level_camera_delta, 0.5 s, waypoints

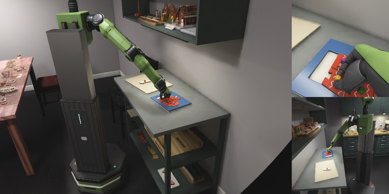R 100 800 1543, -25 92 29, 84 6 55, 4, tips 16 32 125, 16 59 126, 6 43 70, -10 41 62. Base. Camera 835, -2 45 89, 100 5 0

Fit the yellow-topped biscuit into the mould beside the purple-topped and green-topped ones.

R500489502500500504507t501495500i500505500m500500500r500500500 B500500500
